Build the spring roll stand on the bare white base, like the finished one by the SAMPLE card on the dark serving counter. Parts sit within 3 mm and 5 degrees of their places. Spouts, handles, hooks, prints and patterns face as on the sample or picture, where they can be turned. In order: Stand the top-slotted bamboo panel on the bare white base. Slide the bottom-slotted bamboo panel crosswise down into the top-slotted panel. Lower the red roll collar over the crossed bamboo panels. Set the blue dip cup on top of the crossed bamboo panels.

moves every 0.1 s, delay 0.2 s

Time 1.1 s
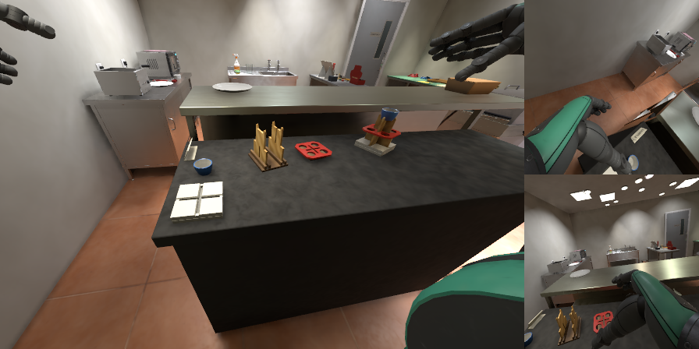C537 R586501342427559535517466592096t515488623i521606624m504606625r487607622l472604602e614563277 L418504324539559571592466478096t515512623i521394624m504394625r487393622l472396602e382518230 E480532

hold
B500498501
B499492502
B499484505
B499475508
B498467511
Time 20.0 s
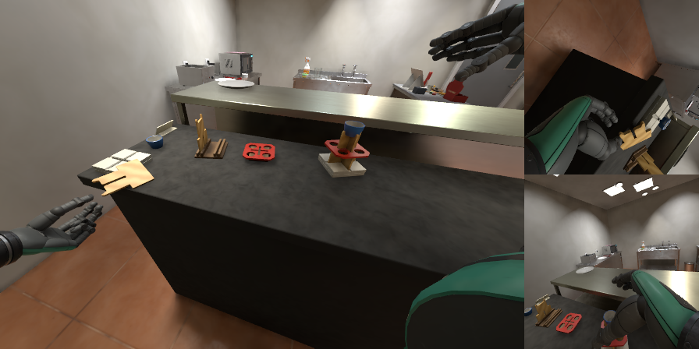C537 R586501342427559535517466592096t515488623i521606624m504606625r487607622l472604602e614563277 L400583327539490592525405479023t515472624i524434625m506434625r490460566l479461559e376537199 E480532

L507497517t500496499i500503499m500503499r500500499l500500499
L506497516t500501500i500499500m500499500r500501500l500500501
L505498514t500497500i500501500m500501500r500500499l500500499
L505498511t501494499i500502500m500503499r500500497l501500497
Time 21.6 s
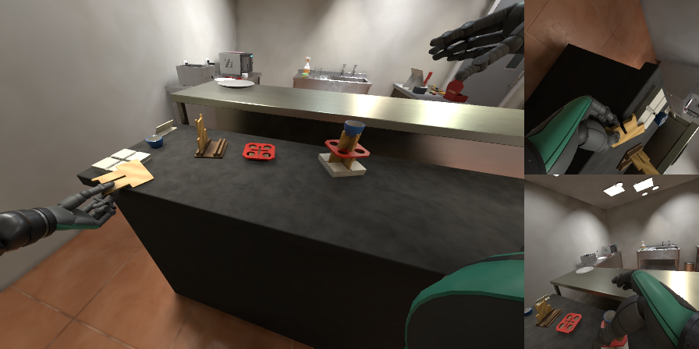C537 R586501342427559535517466592096t515488623i521606624m504606625r487607622l472604602e614563277 L404581336539489592524405479004t515463625i524445626m506445626r490460566l479461560e376537209 E480532

Lt501490496i499504498m500503498r500500497l501500497
Lr500500497
Li499505498r500500497l501499497
Lm499504498r500500497
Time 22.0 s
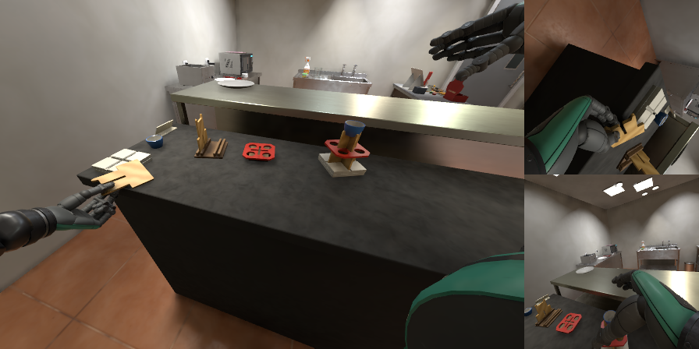C537 R586501342427559535517466592096t515488623i521606624m504606625r487607622l472604602e614563277 L404581336538489592524405479002t515462624i524445626m507445625r490460564l479461557e376537209 E480532

Lt501492498r500500497l500500498
Lr500500497l500500498
hold
L501497500499499501500r500499497l500499498
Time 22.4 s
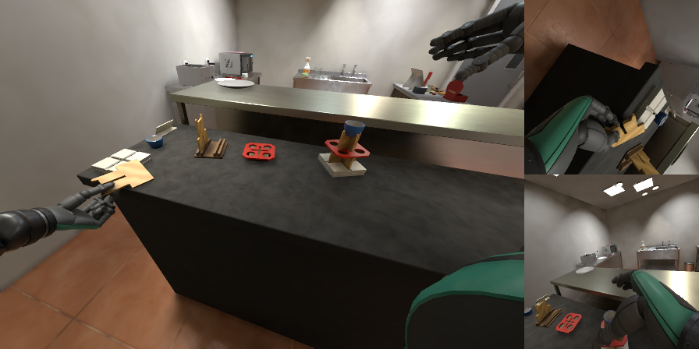C537 R586501342427559535517466592096t515488623i521606624m504606625r487607622l472604602e614563277 L404581336539489592524405479002t515462624i524445625m506445625r490460560l479460555e376537209 E480532

L502494499496498504500
L504488499492496507500
L506483498488495510500r499499498l500499498
L508480499486494511500
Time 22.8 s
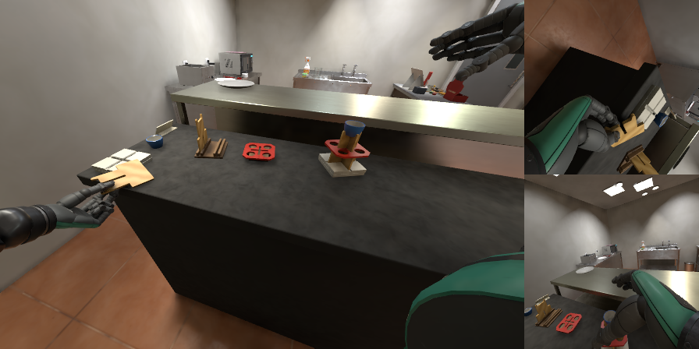C537 R586501342427559535517466592096t515488623i521606624m504606625r487607622l472604602e614563277 L405580336536496593529406485002t515462624i524445625m506445625r490459558l479459553e376536210 E480532

L509480499485494512500
L509480501484493512500t501491497r500498499e504478525
L510479502484493512500e508474529
L511479503485493513500
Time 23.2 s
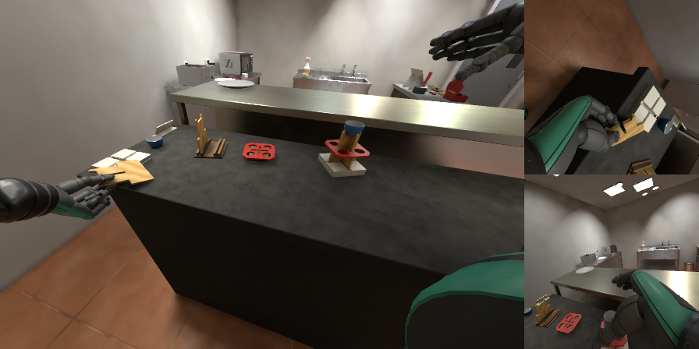C537 R586501342427559535517466592096t515488623i521606624m504606625r487607622l472604602e614563277 L407573336527521594545411507002t515462624i524445625m506445625r490458556l478458551e377529216 E480532

L512482504485493513500
L512480506485494512500
L511481507485494512500
L508482509485497513500
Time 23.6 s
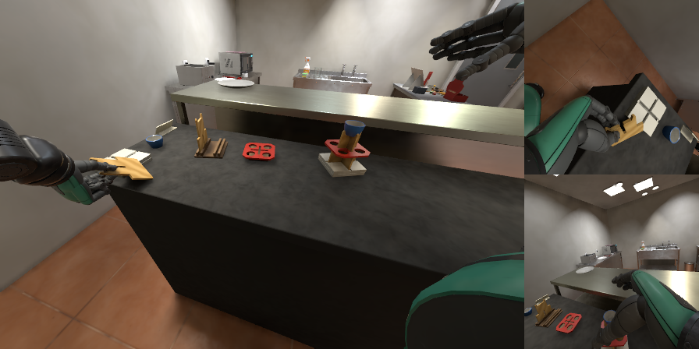C537 R586501342427559535517466593096t515488623i521606624m504606625r487607622l472604602e614563277 L411567337514541590557422526002t515462624i524445625m506445625r490457556l478458551e380521226 E480532

L503483512486502513500
L496484513487507513500
L489486514489511512500
L486487514491514510500
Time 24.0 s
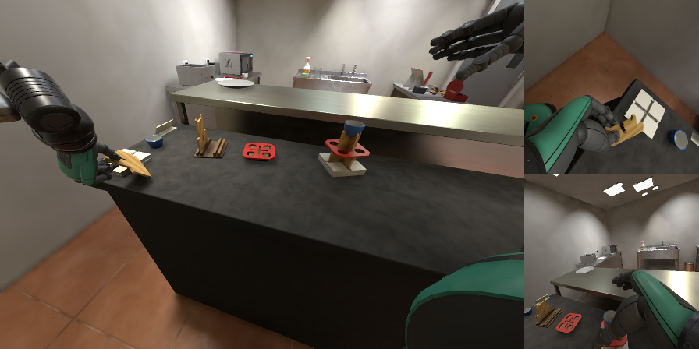C537 R586501342427559535517466592096t515488623i521606624m504606625r487607622l472604602e614563277 L412560341504562579571443541002t515462624i524445625m506445625r490457556l478458551e389511241 E480532

L485488514491516509500
L485488514491516509500
L485489514491516510500
L486490514492516510500
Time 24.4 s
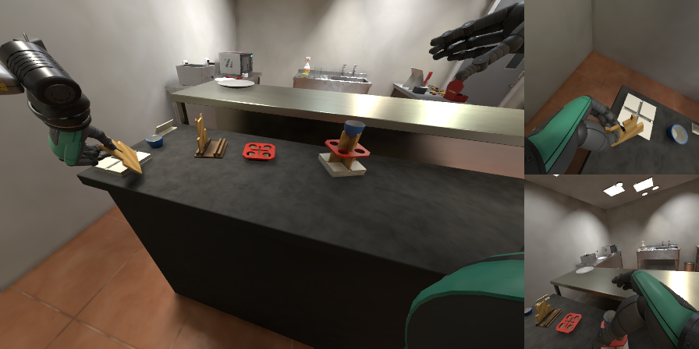C537 R586501342427559535517466592096t515488623i521606624m504606625r487607622l472604602e614563277 L406555347511573568585459531002t515462624i524445625m506445625r490457556l478458551e392509244 E480532

L487491514492516509500
L488492515491516509500
L488494515491515509500
L490496515491515510500
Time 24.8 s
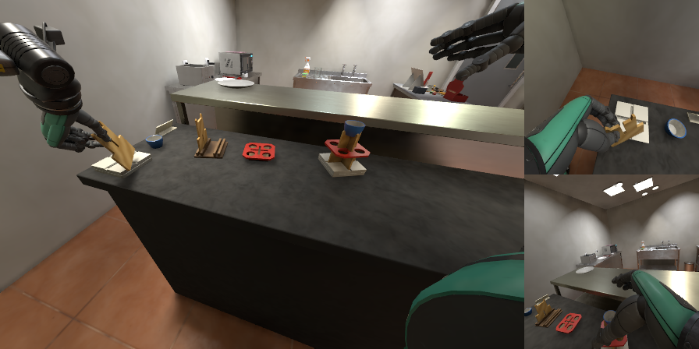C537 R586501342427559535517466592096t515488623i521606624m504606625r487607622l472604602e614563277 L401552352514582555595473515002t515462624i524445625m506445625r490457556l478458551e395509248 E480532

L491497515492516510500e511497512
L492497516492516510500
L492497516492516509500
L492498515491516509500
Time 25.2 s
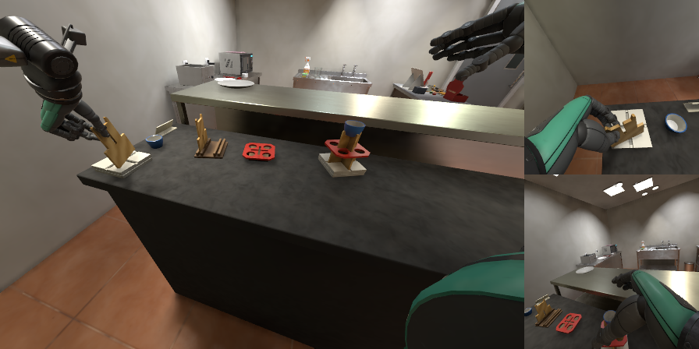C537 R586501342427559535517466592096t515488623i521606624m504606625r487607622l472604602e614563277 L397551358514590541599487496002t515462624i524445625m506445625r490457556l478458551e400508253 E480532

L492498515491515509500
L493498513493513509500
L495499510495510507500
L497499506497507504500
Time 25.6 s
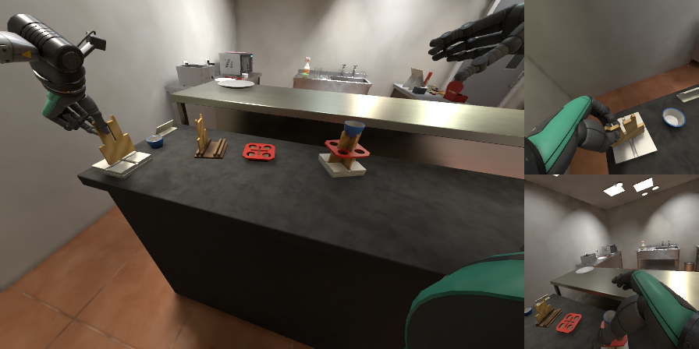C537 R586501342427559535517466592096t515488623i521606624m504606625r487607622l472604602e614563277 L394551363509596527597497476002t515462624i524445625m506445625r490457556l478458551e405510259 E480532

hold
L499499500
hold
hold
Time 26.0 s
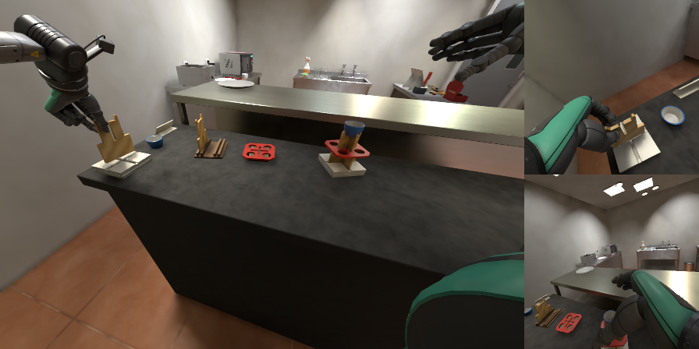C537 R586501342427559535517466592096t515488623i521606624m504606625r487607622l472604602e614563277 L393551365508597524595500470002t515462624i524445625m506445625r490457556l478458551e407510260 E480532

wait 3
L497503501500500499500
L495506502500501498500
L495509501
L498508500500500499500
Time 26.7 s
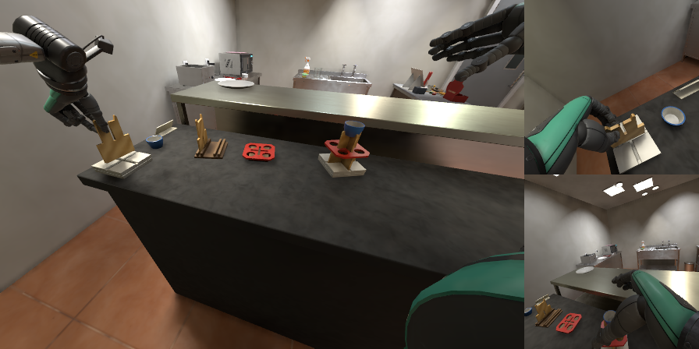C537 R586501342427559535517466592096t515488623i521606624m504606625r487607622l472604602e614563277 L392552365509597524595499470002t515462624i524445625m506445625r490457556l478458551e406511261 E480532

L500508500
L501507501
L500506500501500500500
L500505498502500499500
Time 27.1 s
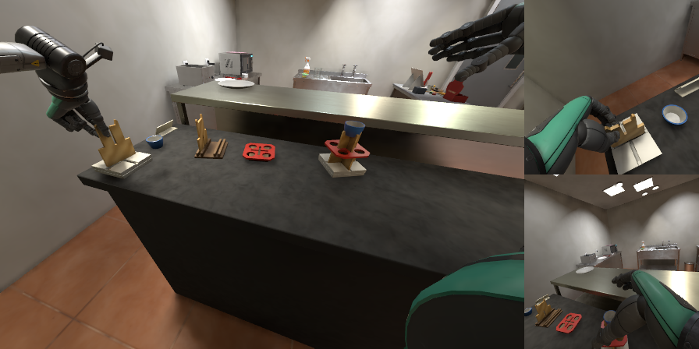C537 R586501342427559535517466592096t515488623i521606624m504606625r487607622l472604602e614563277 L391555366510597524595498470002t515462624i524445625m506445625r490457556l478458551e406513261 E480532

L498504496504500499500
L498503495505500499500
L498502496503500499500
hold
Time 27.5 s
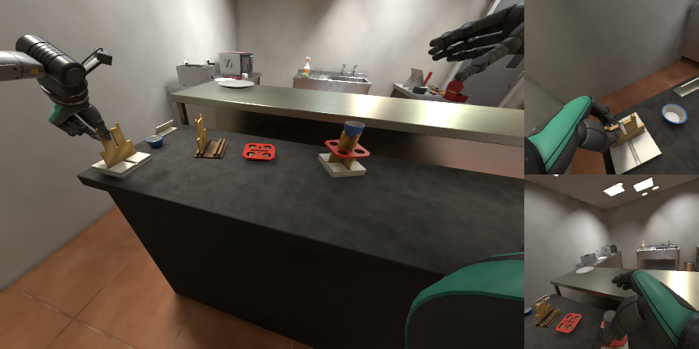C537 R586501342427559535517466593096t515488623i521606624m504606625r487607622l472604602e614563277 L391557365511596527595498470002t515462624i524445625m506445625r490457556l478458551e404513259 E480532

L501500500
hold
hold
hold
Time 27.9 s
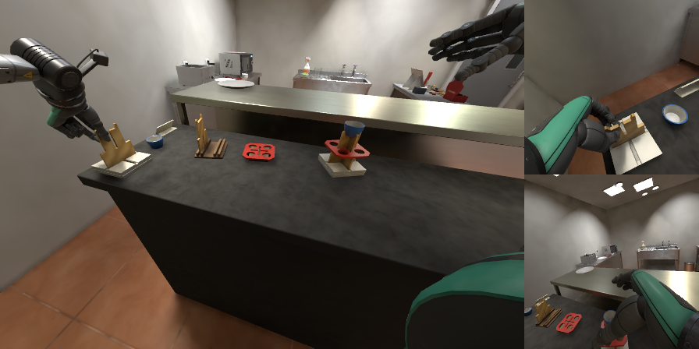C537 R586501342427559535517466592096t515488623i521606624m504606625r487607622l472604602e614563277 L391558364511595529595498470002t515462624i524445625m506445625r490457556l478458551e401513257 E480532

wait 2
Lt500495498i499503499m500502499
Lt500501500i500501500m500501500
Li500499500m500499500
Lt500501500i500498500m500498500
Lt500502500i500497500m500497500
Lt500503500i500497500m500497500
Lt500505500i500494500m500494500r500502504l500501503
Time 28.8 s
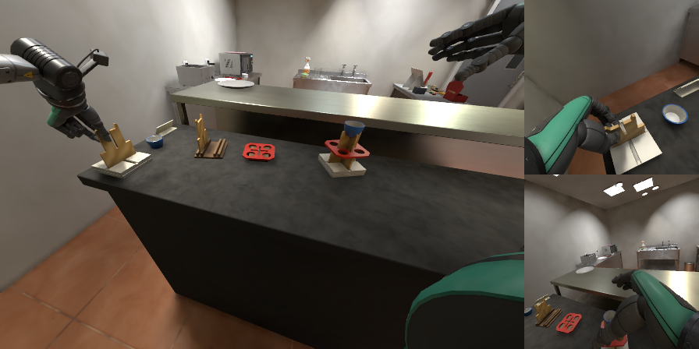C537 R586501342427559535517466592096t515488623i521606624m504606625r487607622l472604602e614563277 L391558364511595529595498470006t515464624i524443626m506443625r490457556l478458551e401513257 E480532

hold
Lr500502507l501502506
Lr500500504
L499494498t500504500i500495500m500495500r500500504l500500503
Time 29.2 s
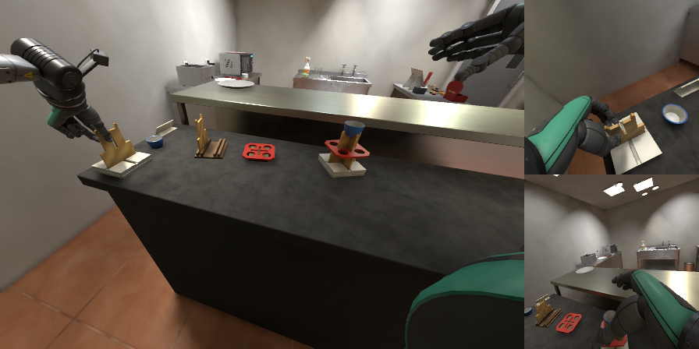C537 R586501342427559535517466592096t515488623i521606624m504606625r487607622l472604602e614563277 L391558364511595529595498470016t515469624i524438626m506437625r490459560l478460554e401513257 E480532

L498485495t500505500r500500502l500500502
L496475491t500504500r500500502l500500502
L492468487r500500502
L485465482
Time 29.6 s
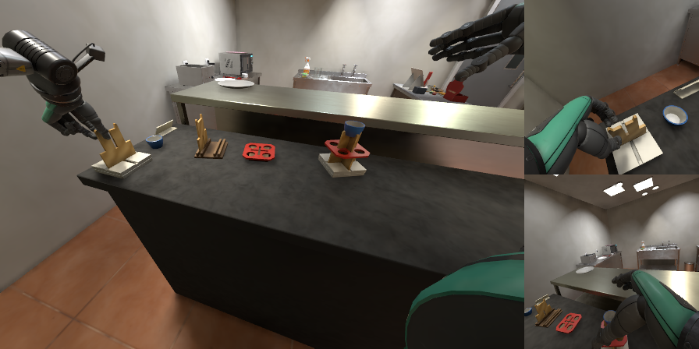C537 R586501342427559535517466593096t515488623i521606624m504606625r487607622l472604602e614563277 L390553363511595529595498470025t515473624i524433626m506433625r490459564l478461558e401511255 E480532

L476465478r500501501
L473472478
L477479482
L487488489
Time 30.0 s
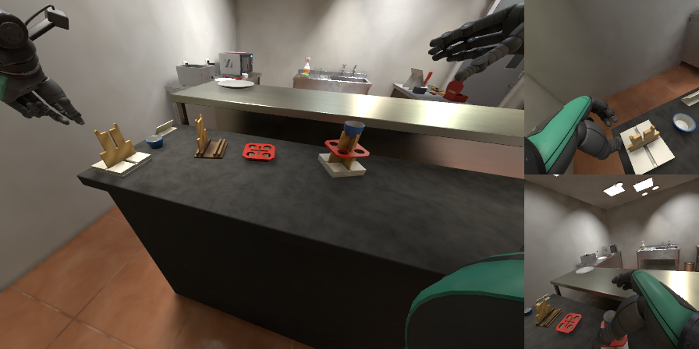C537 R586501342427559535517466592096t515488623i521606624m504606625r487607622l472604602e614563277 L382539355511595529595498470026t515474624i524433626m506432625r490460566l478461559e397507248 E480532

L495494496
hold
hold
L500500500
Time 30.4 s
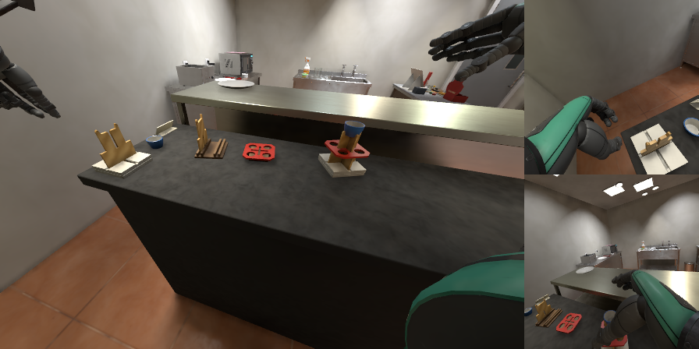C537 R586501342427559535517466592096t515488623i521606624m504606625r487607622l472604602e614563277 L379536352511595529595498470026t515474624i524433626m506432625r490460566l478461559e395506246 E480532

hold
B501505495
B504513487
B507523477
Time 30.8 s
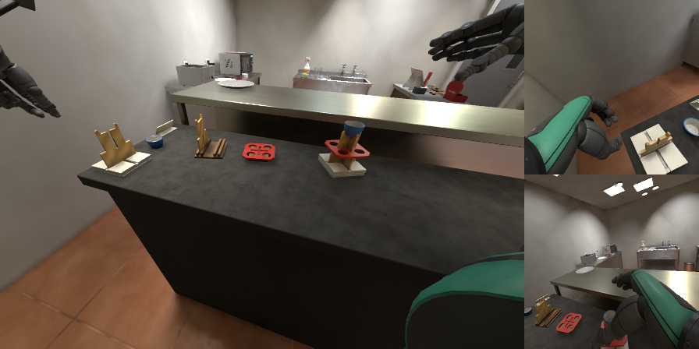C537 R586501342427559535517466592096t515488623i521606624m504606625r487607622l472604602e613563277 L378536352511595529595498470026t515474624i524433626m506432625r490460566l478461559e395506246 E480532

B510532469
B512541460
B516549452
B518555445
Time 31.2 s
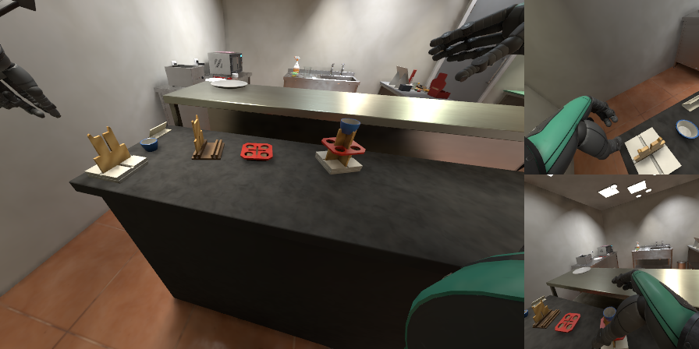C537 R586502342427559535517466593096t515488623i521606624m504606625r487607622l472604602e613563277 L379536352511595529595498470026t515474624i524433626m506432625r490460566l478461559e395506246 E480532

B521560439
B522564434
B524568431
B524570429
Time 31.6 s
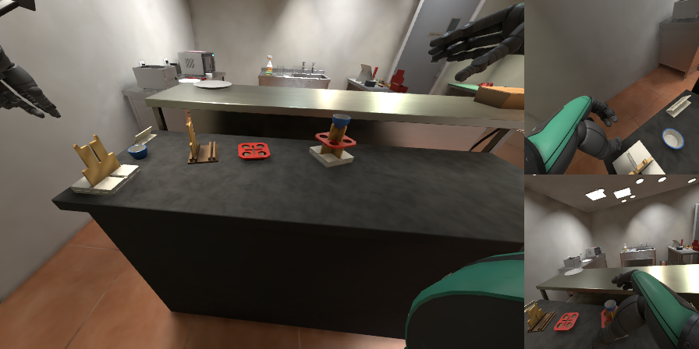C537 R586501342427559535517466592096t515488623i521606624m504606625r487607622l472604602e613563277 L379536352511595529595498470026t515474624i524433626m506432625r490460566l478461559e395506247 E480532

B524571429
B524570429
B524568432
B522564435
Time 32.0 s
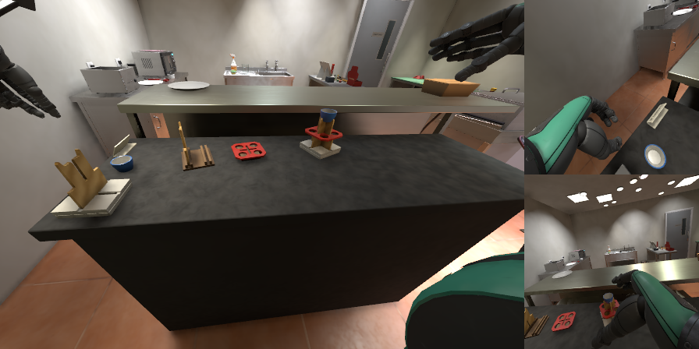C537 R586501342427559535517466592096t515488623i521606624m504606625r487607622l472604602e616563280 L379536352511595529595498470026t515474624i524433626m506432625r490460566l478461559e399506244 E480532

B520559441
B518553446
B515547453
L502499500 B512539461
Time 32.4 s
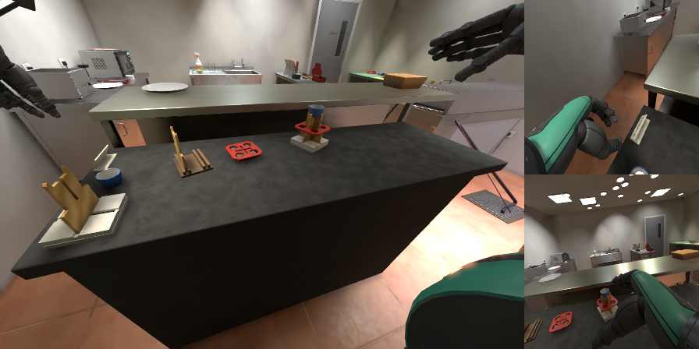C537 R586501342427559535517466592096t515488623i521606624m504606625r487607622l472604602e614563277 L379536352512595529595498470026t515474624i524433626m506432625r490460566l478461559e396506246 E480532

B509530470
B506520480
B503511489
hold
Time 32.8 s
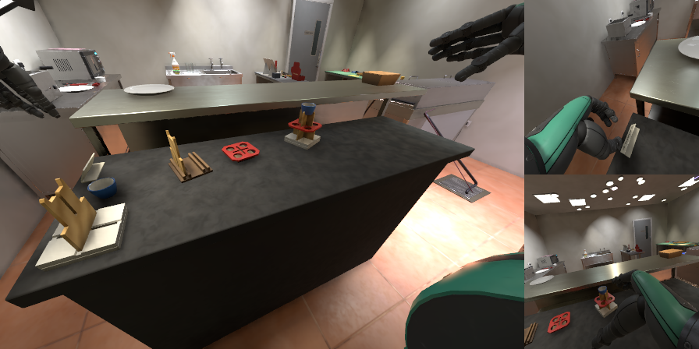C537 R586501343427559535517466592096t515488623i521606624m504606625r487607622l472604602e615563277 L379537352512595529595498470026t515474624i524433626m506432625r490460566l478461559e396506246 E480532

hold
hold
hold
hold
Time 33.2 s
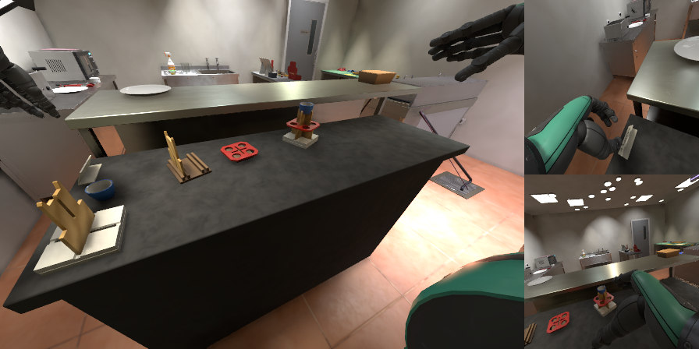C537 R586501342427559535517466592096t515488623i521606624m504606625r487607622l472604602e613563277 L379536352511595529595498470026t515474624i524433626m506432625r490460566l478461559e395506246 E480532

E503500
E521502
E551504
E582507
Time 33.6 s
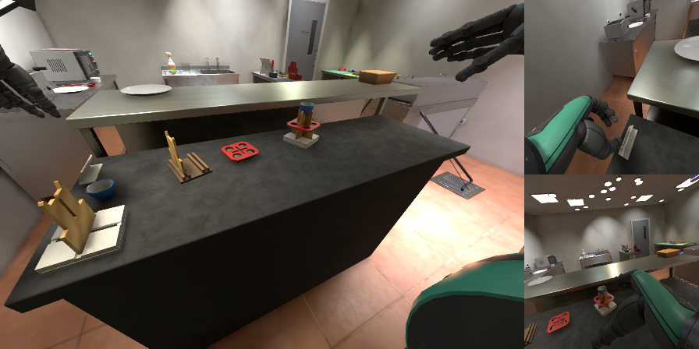C537 R588501341428559536519466592096t515488623i521606624m504606625r487607622l472604602e615563275 L380536354512595529595498468026t515474624i524433626m506432625r490460566l478461559e396506248 E481532

E599509
E594508
E567506
hold
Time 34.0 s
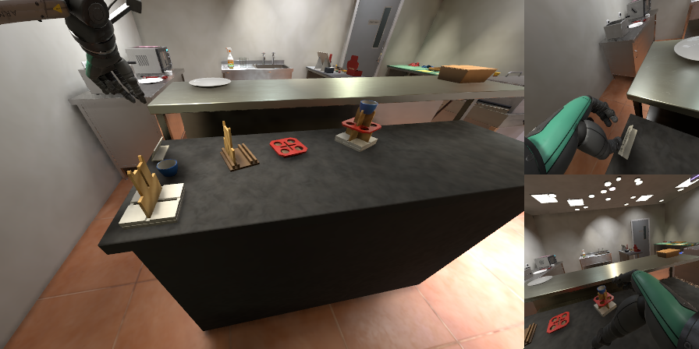C539 R621501305444559559549466580096t515488623i521606624m504606625r487607622l472604602e624562234 L431535388521595523579498438026t515474624i524433626m506432625r490460566l478461559e409505282 E501533

hold
hold
hold
hold
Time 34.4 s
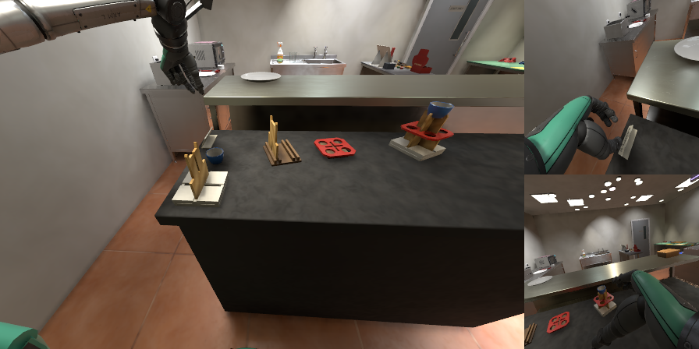C540 R630500289452559565559466574096t515488623i521606624m504606625r487607622l472604602e624562218 L452535395524595520570498429026t515474624i524433626m506432625r490460566l478461559e417505294 E508534

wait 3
Ri501500500m501500500r500484501l500495502
Ri502500500r500456492l502471507
Ri502500500m502500500r502438465l506442491
Rr503453448l507442463
Rr502479458l505468455
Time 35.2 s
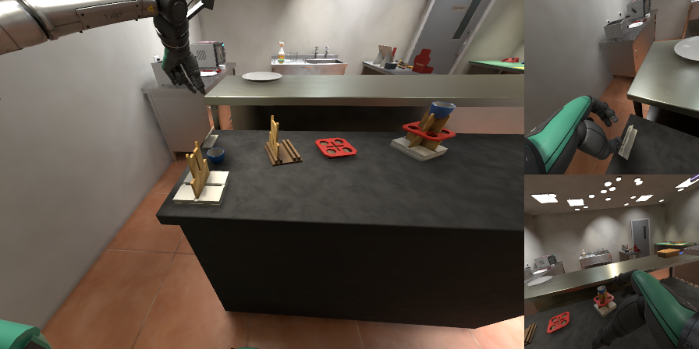C540 R630500289452559565559466574096t515488623i522605624m505606625r487574619l473585608e624562218 L452535395524595520570498429026t515474624i524433626m506432625r490460566l478461559e417505294 E508534

Rl501493470
Rl500500490
Rr500500498l501500498
Rr500500498l501500498e499502507
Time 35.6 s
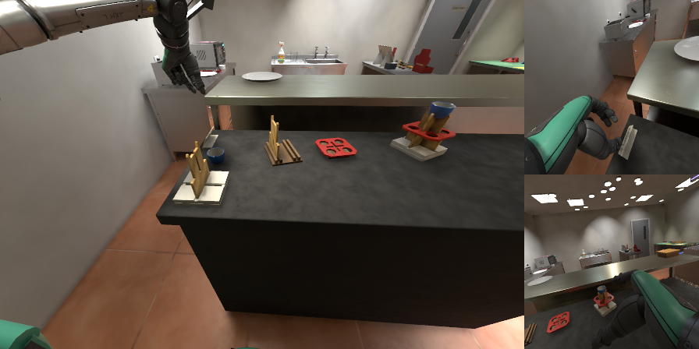C540 R630500289452559565559466574096t515488623i523606624m506606625r490539570l479539564e624562218 L452535395524595520570498429026t515474624i524433626m506432625r490460566l478461559e417505294 E508534

Rr500500498e498503516
Rr500500498l500500498e497504523
R499499501l500500498e497503525
Re496502526
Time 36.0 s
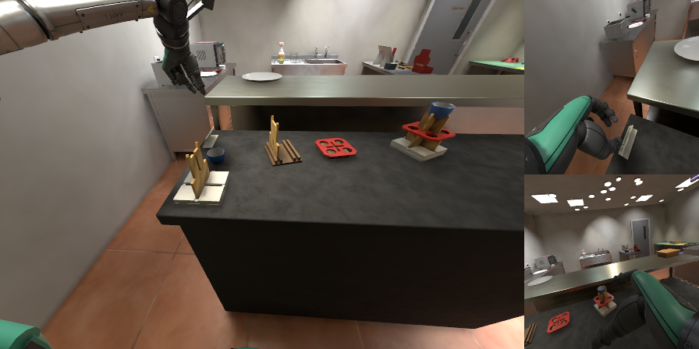C540 R630501289452559565559466573096t515488623i523606624m506606625r490539568l479539562e623563223 L452535395524595520570498429026t515474624i524433626m506432625r490460566l478461559e417505294 E508534

Rr500501499e495501526
Rl500500499e494500527
R499499500e493499528
R496500502t500504501i500493501m500496500e494499522
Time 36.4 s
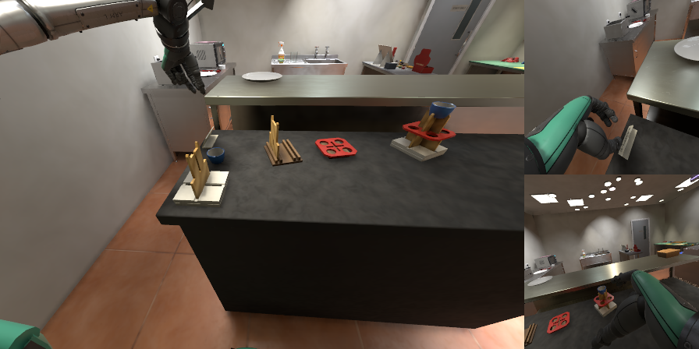C540 R631500289452559565559466573096t515488623i523606624m506606625r490540566l479539560e621564234 L452535395524595520570498429026t515474624i524433626m506432625r490460566l478461559e417505294 E508534

R489503506499503501500t500510501i500487501m500490500e496504507
R479508511498507502500t500511501i501486501m500488500e498510491
R468512517496511504500t500513500i501488500m500488500e501512477
R460515522496514506500t500512500i500489500m500488500e503509473
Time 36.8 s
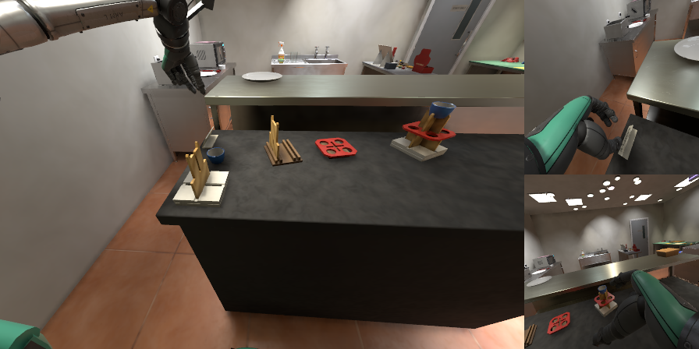C540 R628501291453559566561468572087t515495624i523595626m506599625r490540566l479539560e620564239 L452535395524595520570498429026t515474624i524433626m506432625r490460566l478461559e417505294 E508534

R454517526495515507500t500513500i500489500m500488500e504503480
R452517528496514506500t500513500i500489500m500488500
R452517528496514506500t500512500i500488500m500488500
R453517528496513506500t500510500i500488500m500488500
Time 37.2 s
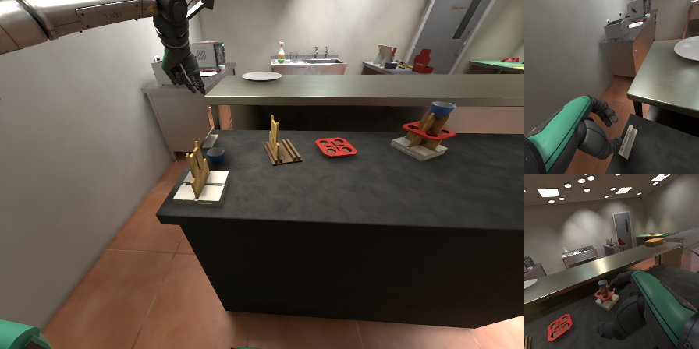C540 R609508302463560571578478558054t515512624i524579626m506582625r490540566l479539560e621567230 L452535395524595520570498429026t515474624i524433626m506432625r490460566l478461559e417505294 E508534

R453517527496511505500t500509500i500494500m500489500
R455516526497509504500t500507500i500496500m500495500e513456500
R461515522498507504500t500503500m500496500e509458505
R466512520499506503500t500499500m500499500
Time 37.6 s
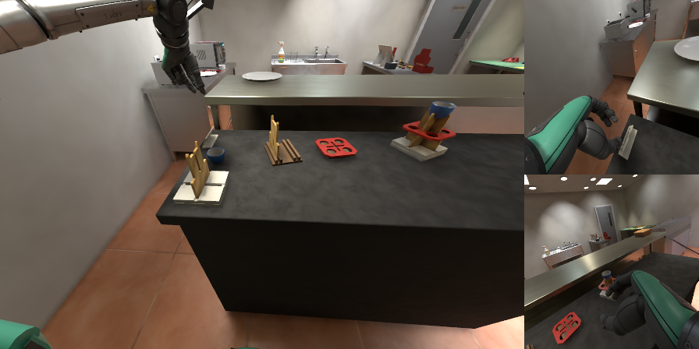C540 R591516314471561574588486546030t515524624i524569626m506569625r490540566l479539560e626554229 L452535395524595520570498429026t515474624i524433626m506432625r490460566l478461559e417505294 E508534

R466513521499505502500t500507499i499495499m500495499r500500499l500500499
R459513525499504502500t500502500i500499500m500499500r501500500l501500500
R454516528498503502500i500501500r500500501
R451517528498503501500r500500501
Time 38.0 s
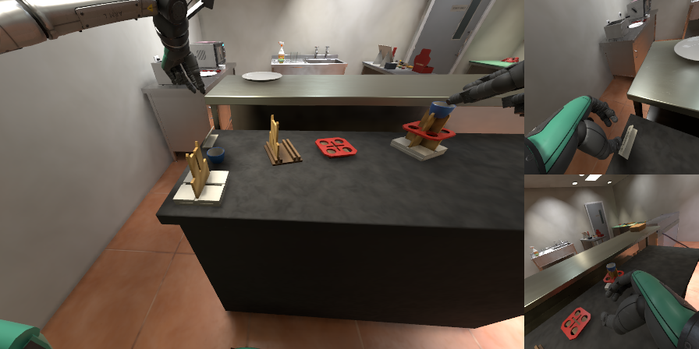C540 R577521323475561575592490539022t515528624i523565625m506566625r490540566l479539559e623548244 L452535395524595520570498429026t515474624i524433626m506432625r490460566l478461559e417505294 E508534

R451517527499504501500e466502551
R452517527499504501500e469491542
R454517527499504502500e473480534
R455518527499504502500e474475530
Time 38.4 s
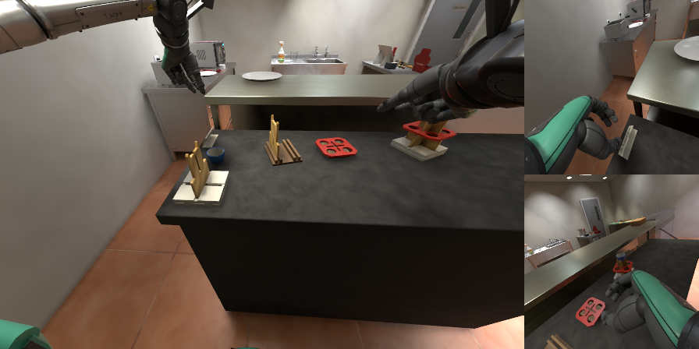C540 R560527333477562575594493535026t515526624i524567626m506567625r490540566l479539560e613550262 L452535395524595520570498429026t515474624i524433626m506432625r490460566l478461559e417505294 E508534

R455518528499504502500e468477530
R454518528498504502500e463483530
R453518528498504502500e459490528
R453518527499504502500e456496525
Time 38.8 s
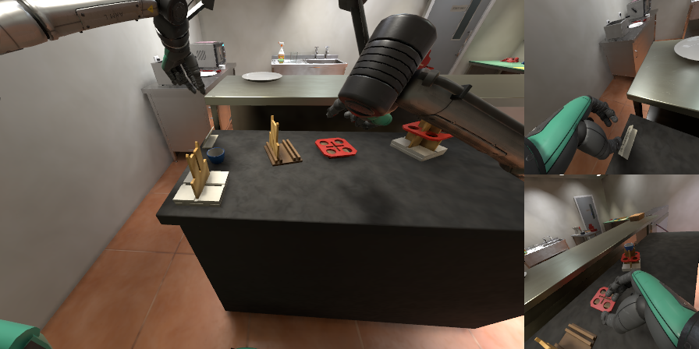C540 R539535346481563575596496528026t515526624i524567626m506567625r490540566l479539560e597540278 L452535395524595520570498429026t515474624i524433626m506432625r490460566l478461559e417505294 E508534

R455516527499504502500
R457516525499504502500
R463514522
R473511517499502501500
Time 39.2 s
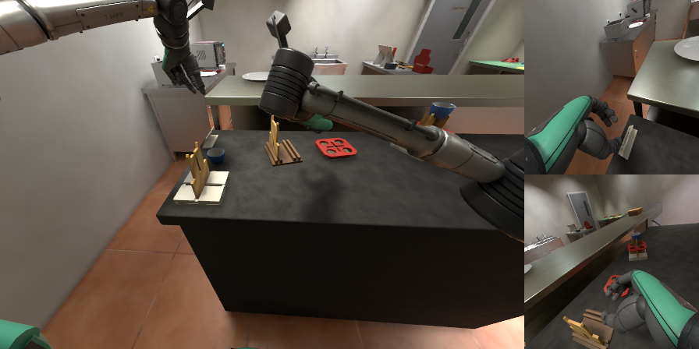C540 R521542357484564575597498522026t515526624i524567626m506567625r490540566l479539560e578539288 L452535395524595520570498429026t515474624i524433626m506432625r490460566l478461559e417505294 E508534

R484506511
R493502504
hold
R501500499
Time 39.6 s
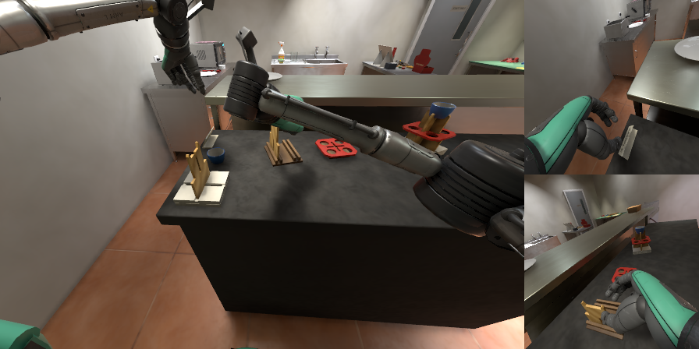C540 R513546362485565575598499520026t515526624i524567626m506567625r490540566l479539560e569540290 L452535395524595520570498429026t515474624i524433626m506432625r490460566l478461559e417505294 E508534

hold
hold
hold
hold
hold
